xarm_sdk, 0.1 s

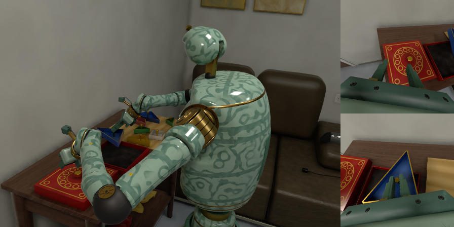R 563 -195 890, 67 21 -71, 31 -95 1, 13. L 531 222 938, 61 -33 -72, -49 -87 -1, 50. Base. Camera -54 1014 1529, 24 -89 -37, -96 -29 6
right.set_servo_cartesian([562.7, -194.5, 889.6, 179.1, -44.5, 18.7])
right.set_gripper_position(102)
left.set_servo_cartesian([531.3, 222.3, 938.0, -179.3, -44.2, -29.6])
left.set_gripper_position(384)
base.move(0.0, 0.0, 0.0)

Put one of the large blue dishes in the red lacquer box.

right.set_servo_cartesian([538.9, -137.4, 883.8, 179.9, -44.6, 33.9])
right.set_gripper_position(0)
left.set_servo_cartesian([531.2, 222.2, 938.1, -179.3, -44.3, -29.6])
